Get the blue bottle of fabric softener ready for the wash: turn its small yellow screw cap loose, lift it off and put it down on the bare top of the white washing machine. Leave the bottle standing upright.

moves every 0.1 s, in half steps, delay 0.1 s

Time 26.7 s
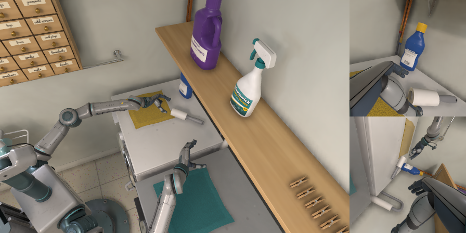C553 R537717357585538536461500592093t515490622i522604619m504605623r487606619l472602598e476736248 L500743453581557484480500402086t515503622i523402621m506402623r491469579l482468571e373723411

Lt500506500i498495498m498495500r496464540l494477530
Lt500505500m498494500r495437534l490449530
Lt500503500m499496500r498442517l491443514
Ll494457498
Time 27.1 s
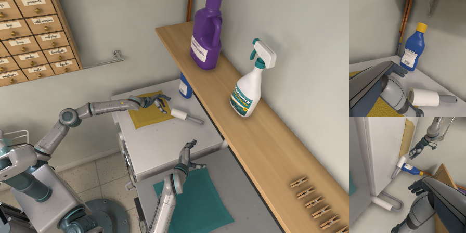C553 R537717357585538536461500592093t515490622i522604619m504605623r487606619l472602598e476736248 L500743453581557484480500402093t515509622i522398619m504397623r487434620l475444602e373723411

Li500499500r501486497l500482495
Lr501492497l501491496
L506506502t500495500i500504501m500505500r500500498l501502501
L514514505502500501500r500503499
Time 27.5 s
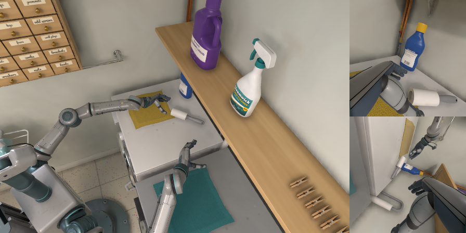C553 R537717357585538536461500592093t515490622i522604619m504605623r487606619l472602598e476736248 L500743453581557484480500402093t515510622i521397619m504395623r487397620l471402600e373723411

L524524503500502503500t500495500m500505500r500505500
L534530498500502503500t500496500m500505500r500505500
L538532496t500496500m500505500
L538534493500500503500t500496500i500503501
